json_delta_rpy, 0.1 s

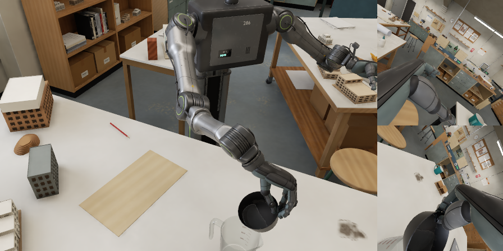R 915 -237 230, 41 -5 -91, 35 93 10, 0, tips 18 48 148, 25 64 149, 4 61 149, -15 56 143, -33 61 130. L 577 509 325, 93 -10 -35, -12 -99 -3, 114, tips 18 13 147, 25 -124 148, 5 -124 149, -15 -125 145, -33 -123 122. Camera 1328 -677 941, -74 28 -61, 34 94 2

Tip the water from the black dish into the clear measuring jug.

{"right": {"position": {"x": 2.1, "y": -2.4, "z": 4.1}, "rotation": {"roll": 3.5, "pitch": 0.3, "yaw": -1.3}}}
